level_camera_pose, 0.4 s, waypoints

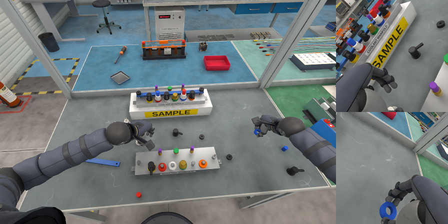R 434 635 394, 0 100 0, 30 -1 95, 27, tips 15 26 124, 24 67 126, 6 68 125, -10 40 60, -21 40 54. L -96 606 337, 0 100 1, -43 1 -90, 36, tips 15 -22 124, 24 -73 125, 6 -73 125, -10 -40 66, -21 -40 59. Base. Camera 694, 0 78 63, 100 0 0
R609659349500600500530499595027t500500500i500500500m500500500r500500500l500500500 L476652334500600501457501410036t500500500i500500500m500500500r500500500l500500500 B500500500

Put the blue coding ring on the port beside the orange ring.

R587656338500600500515500599012t501516496i499491498m500492497r500501497l500501498 L465654342501600500457500410036t500501500l500501501
